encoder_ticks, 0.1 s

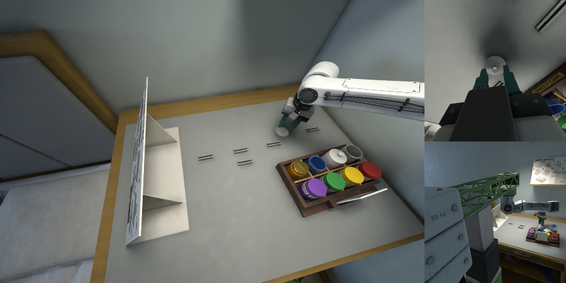R joints 66 86 -111 102 82 -71 80, 816 -210 57, 0 1 -100, -66 -75 0, 36. Torso joints 431. Base. Head -12 58. Camera 510 181 538, 52 -11 -85, -21 -98 0
2800,3031,788,3214,2980,1246,2953,36,431,0,0,2048,1912,2708

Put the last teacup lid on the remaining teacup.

2792,3010,773,3199,2956,1255,2955,0,431,0,0,2048,1912,2707
